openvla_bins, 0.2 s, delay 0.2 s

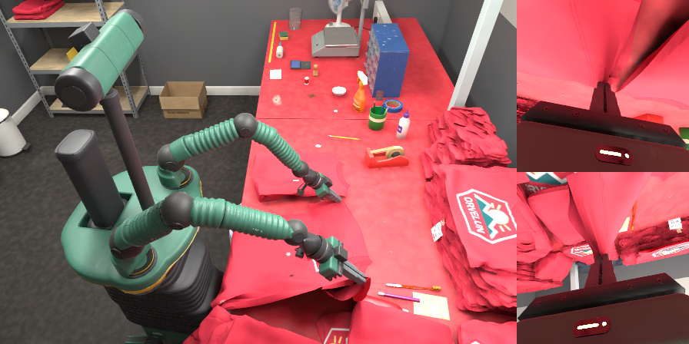R 296 310 1105, 76 56 33, 19 -67 72, 3. L 350 121 1674, 69 51 52, -6 -67 74, 2. Base. Camera 1275, -5 -73 -68

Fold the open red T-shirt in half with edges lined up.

146 119 131 125 134 120 7 156 125 133 129 135 118 0 128 128 128
